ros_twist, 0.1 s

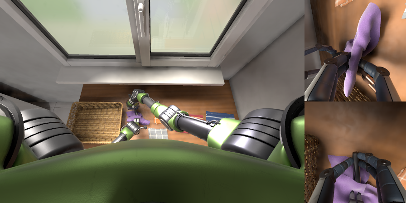R 404 163 42, -1 0 -100, 40 -92 0, 8, tips 0 -12 145, 12 13 147, -12 14 147. L 284 125 47, 64 0 -77, -77 0 -64, 0, tips 0 6 142, 12 -4 145, -12 -6 146. Base. Head 0 69. Camera 88 2 1016, 36 0 -93, 0 -100 0

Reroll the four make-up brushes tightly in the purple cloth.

right_twist: {linear: {x: 0.008, y: 0.005, z: -0.002}, angular: {x: 0.00, y: 0.00, z: 0.00}}
right_gripper: {position: 0.000}
right_thumb: {thumb_x: 0.000, thumb_y: 0.000, thumb_z: 0.000}
right_index: {index_x: 0.000, index_y: 0.000, index_z: 0.000}
right_middle: {middle_x: 0.000, middle_y: 0.000, middle_z: 0.000}
left_twist: {linear: {x: -0.016, y: -0.008, z: 0.003}, angular: {x: 0.00, y: 0.00, z: 0.00}}
left_gripper: {position: 0.000}
left_thumb: {thumb_x: 0.000, thumb_y: 0.000, thumb_z: 0.000}
left_index: {index_x: 0.000, index_y: 0.000, index_z: 0.000}
left_middle: {middle_x: 0.000, middle_y: 0.000, middle_z: 0.000}
cmd_vel: {linear: {x: 0.000, y: 0.000}, angular: {z: 0.00}}
head: {pan: 0.00, tilt: 0.00}
